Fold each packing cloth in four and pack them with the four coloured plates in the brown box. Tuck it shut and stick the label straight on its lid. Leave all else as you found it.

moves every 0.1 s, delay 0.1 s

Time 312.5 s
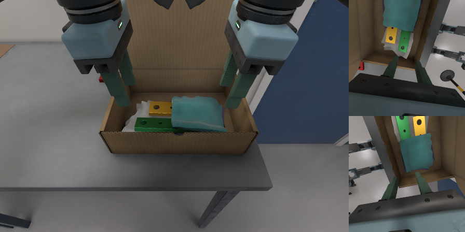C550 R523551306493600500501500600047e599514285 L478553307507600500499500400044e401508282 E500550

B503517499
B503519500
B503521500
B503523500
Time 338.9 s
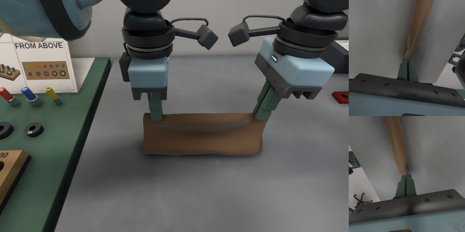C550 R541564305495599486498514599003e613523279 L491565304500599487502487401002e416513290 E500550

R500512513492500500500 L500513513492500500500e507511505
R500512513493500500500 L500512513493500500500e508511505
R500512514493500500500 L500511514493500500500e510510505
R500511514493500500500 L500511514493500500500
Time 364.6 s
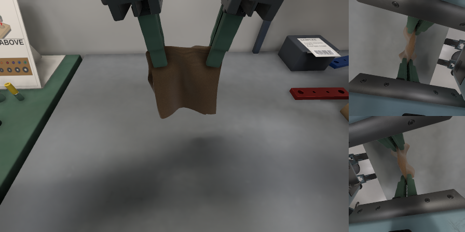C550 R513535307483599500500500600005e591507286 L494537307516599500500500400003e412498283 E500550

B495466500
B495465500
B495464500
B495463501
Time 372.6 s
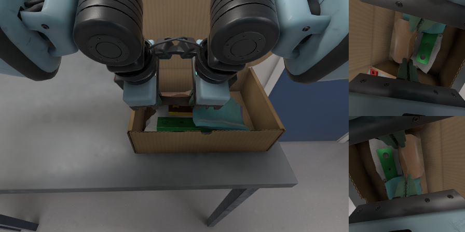C550 R510570319486593535498465594005e594521289 L490572319514593535502535406004e406514287 E500550

R500509483496500500500 L500509484496500500500
R500507487497500500500 L500507487497500500500
R501505492498500500500 L500504492498500500500
hold
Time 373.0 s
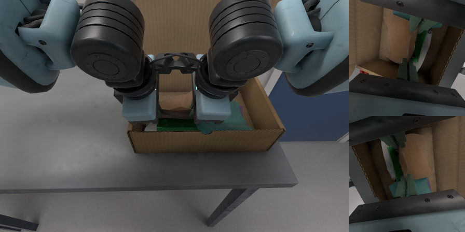C550 R510573314486594531498468595005e595522290 L490575313514594532502532405004e405515287 E500550

R500501499
L499500500
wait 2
R500500500500500499524 L500500500500500500524
hold
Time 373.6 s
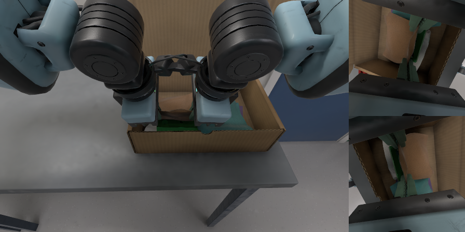C550 R510573313486594531498469595005e595523290 L490575313514594531502531405004e405515287 E500550

hold
hold
hold
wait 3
R500497497498500500500 L500497497498500500500
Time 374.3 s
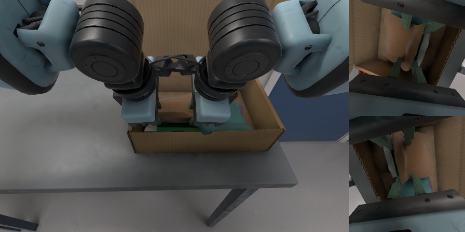C550 R510573313487594531498469595029e594522290 L490575313514594531502531405028e405515287 E500550

R500494494497500500500 L500494493497500500500
R500489491495500500500e502493498 L500487489495500500500
R500485489493500500500e501489497 L500480487492500500500
R500479491493500500500 L500474490492500500500
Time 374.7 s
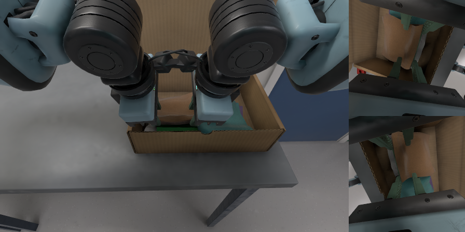C550 R510571311487596526498473596029e595521289 L490572310514595527502527404028e405514286 E500550

R500476493494500500500 L500472492492500500503
R500477495494500500500 L499477495493500500500
R500480495494500500500 L496484497494501499506e497494496
R503485495495501500500 L489490500495501499500
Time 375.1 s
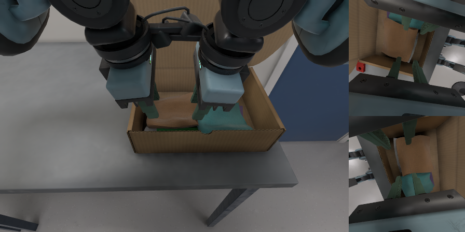C550 R510561307486598517498483598029e594516288 L489561307514598515502515401031e405510285 E500550

R507488495 L482493503496501499504
R513491495498501499500 L476494505496501498500
R519493495 L472495507496500498505
R523493496498500499500 L468496508496500498500
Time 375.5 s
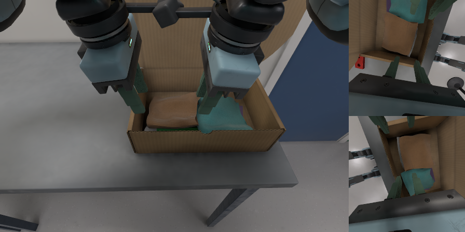C550 R513555305487598512499488599029e596514287 L482557307517598508501508400039e399511282 E500550

R526494496498501499500 L467497509496501498505e475508487
R527495496498501499500 L469498510496501498500e479506488
R529495496 L471498511496501499500
R529496496498501499500 L475499512498501499500
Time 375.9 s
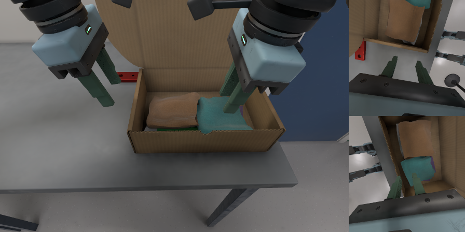C550 R524553303488599509500490600029e605515282 L468556311520598502500502400049e388515277 E500550

R528497496498501499500 L478501512499500498504
R525498495498500499500e518502486 L479501514500500498500
R524498494498500499500e517500485 L479502515500500498500
R523498495498501499500 L479503516500500498500
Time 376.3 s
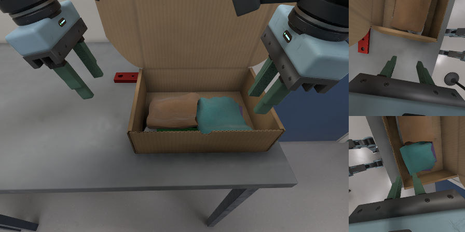C550 R536551301489599507500493600029e614517276 L458556317523597500499500400053e383518274 E500550

R523498495498500499500 L480503517500500498504
R523499494498500499500 L480504518500500498500
R523499494498500498500 L481505519500500498500e497502498
R522499494498500498500 L481506521500500498500
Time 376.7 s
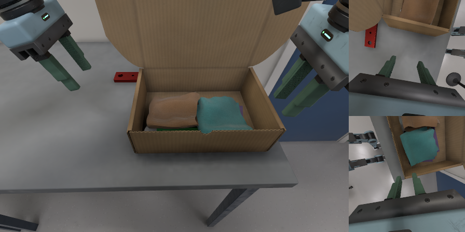C550 R547550299490599504500496600029e621518270 L449557324526596500499500400057e380522272 E500550

R523499494498500499500 L482506522500500498504
R522499494498500499500 L483508521500500498500
R521499494498500499500 L485507520501500498500
R515500496 L489506516
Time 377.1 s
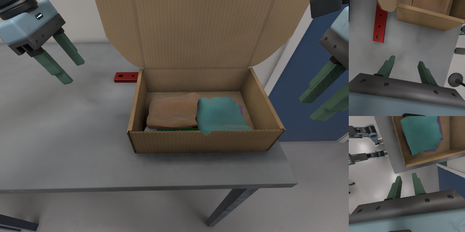C550 R556550297492600501500499600029e627520264 L441560333530596499499499400061e380524273 E500550

R510500497 L493503511500499499500
hold
hold
R500500500 L500500500
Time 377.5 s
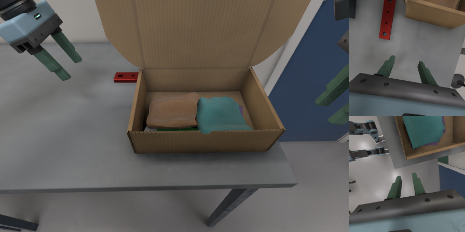C550 R561550295493600500500500600029e630522261 L438562338531595500500500400061e380525274 E500550

hold
L500501501
L500502506
L500505513
L501509522500500499500
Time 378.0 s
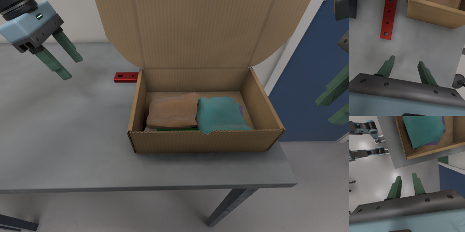C550 R561550295493600500500500600029e630522261 L438562340531595500500500400061e381526275 E500550

L503512530
L506514532500499499500e523504517
L509515530501499499500e524503517
L512515524501499499500
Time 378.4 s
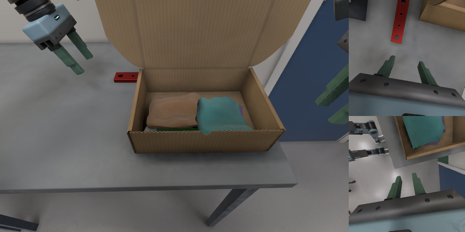C550 R561550295493600500500500600029e630522261 L440568354533594500501500400061e392528283 E500550

L515515517500499499500
L518515512
L521516508
L525515507
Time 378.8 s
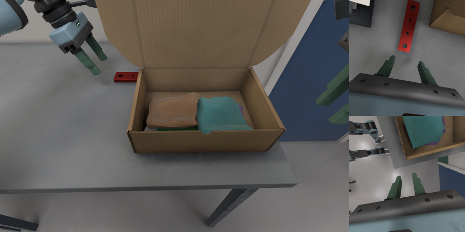C550 R561550295493600500500500600029e630522261 L446574359534594500501499400061e398530287 E500550

L526513506
L521510504
L514506503
L506503501
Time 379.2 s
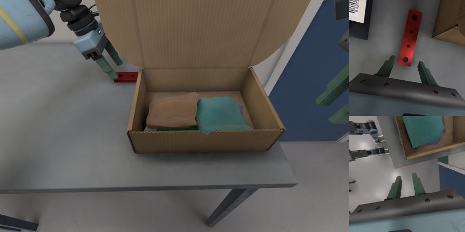C550 R561550295493600500500500600029e630522261 L456580362534594500501500400061e406533291 E500550

L502502500
hold
hold
L504503500500500500497
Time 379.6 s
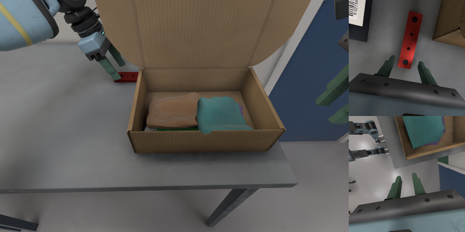C550 R561550295493600500500500600029e630522261 L457580362534594500501500400061e406534291 E500550

L507506500500500500495
L509508500e504500501
L509508501
L510508501
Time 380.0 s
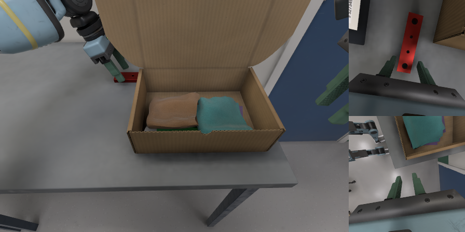C550 R561550295493600500500500600029e630522261 L460583362534594500501500400056e407534292 E500550

L509508500
L505504500
L502501500500500499497
hold
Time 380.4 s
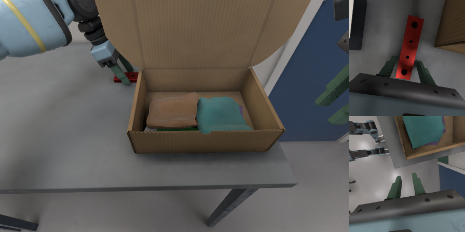C550 R561550295493600500500500600029e630522261 L463585362534594500501500400055e409536293 E500550

hold
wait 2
L500500500500500500460
L500500500500500500460
L500500500500500500460
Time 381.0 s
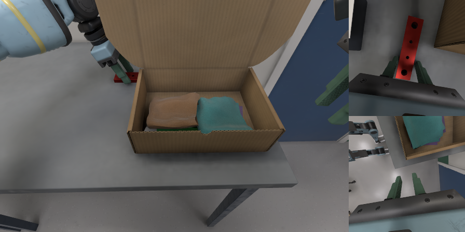C550 R561550295493600500500500600029e630522261 L463586362535594500501500400038e409536293 E500550

hold
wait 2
L498497500
L495493500
L491488500
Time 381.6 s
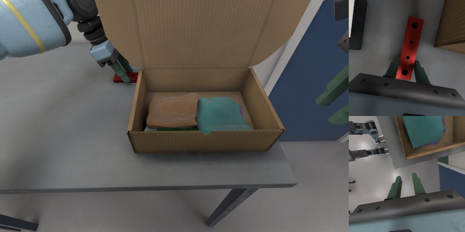C550 R561550295493600500500500600029e630522261 L462585362534594500501500400038e409536292 E500550

L486485500
L482484500
L481485500
L479487499
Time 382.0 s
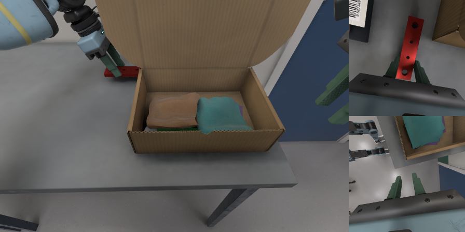C550 R561550295493600500500500600029e630522261 L456579362534594500501500400038e406533291 E500550

L477489499
L476491499e489494495
L476494499e488494493
L481496499
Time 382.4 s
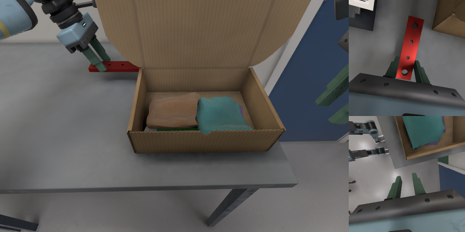C550 R561550295493600500500500600029e630522261 L446574361535594500501500400038e402531289 E500550

L488498499
L495500500
hold
L500499500
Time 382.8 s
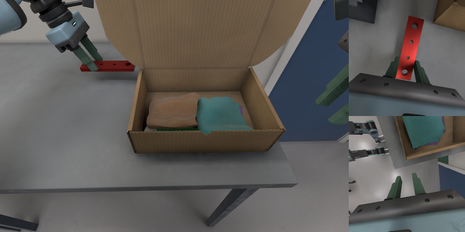C550 R561550295493600500500500600029e630522261 L442574361534594500501500400038e399530288 E500550

hold
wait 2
L497499495
L494499489
L490498481
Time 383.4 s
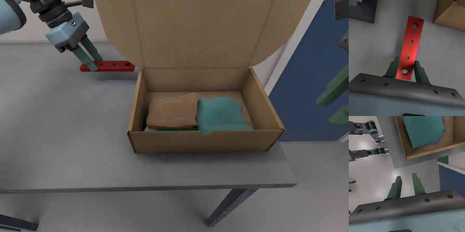C550 R561550295493600500500500600029e630522261 L441574360534594500501500400038e398530287 E500550

L488497474
L491496471
L497494470
L502490469e478495482
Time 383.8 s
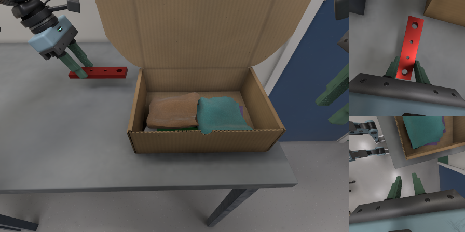C550 R561550295493600500500500600029e630522261 L437573350534594501502500400038e386531280 E500550

L505487467e481491481
L506485467e484493484
L505484468e486495485
L505483472
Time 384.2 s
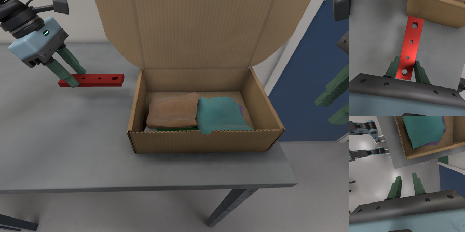C550 R561550295493600500500500600029e630522261 L438568336534594501502500400038e378529272 E500550

L506486475500499500500
L512488480
L519490484
L528492489
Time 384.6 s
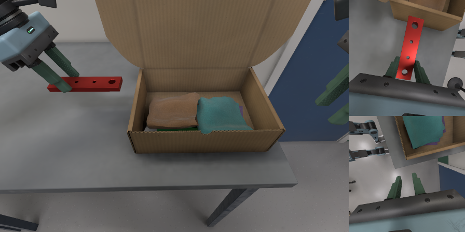C550 R561550295493600500500500600029e630522261 L442562326534594501503501400038e374527267 E500550

L535492492e514492513
L539494494e517491515
L538496496e519492516
L536498497e520493516
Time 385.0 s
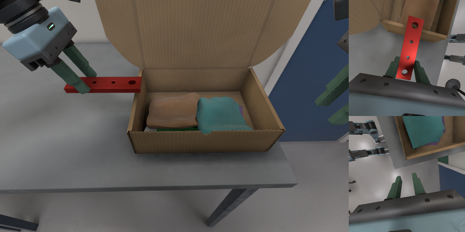C550 R561550295493600500500500600029e630522261 L456559322534594501503500400038e379523272 E500550

L534499498e520494515
L534500499e521495515
L535500499e523495515
L535499500500499499500e523495514
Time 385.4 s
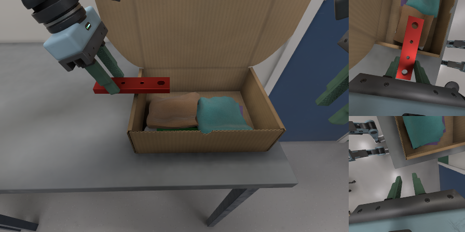C550 R561550295493600500500500600029e630522261 L471559321534594501502500400038e388520279 E500550

L535500500e525496514
L534500501e527496514
L533501502e528496513
L532500503
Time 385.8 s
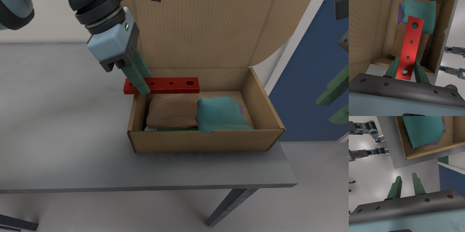C550 R561550295493600500500500600029e630522261 L487559321534594501503500400038e399518285 E500550

L530503504
L530509505
L528516505
L521522504
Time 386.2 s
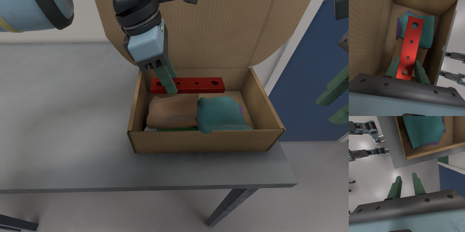C550 R561550295493600500500500600029e630522261 L500561323534594501503500400038e411519290 E500550

L513524503e510509505
L505520502e505506503
L501513501
L500507500
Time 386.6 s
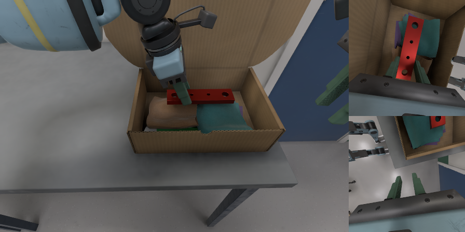C550 R561550295493600500500500600029e630522261 L507572324534594501503500400038e417523293 E500550

hold
hold
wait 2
L500502500
L500506500
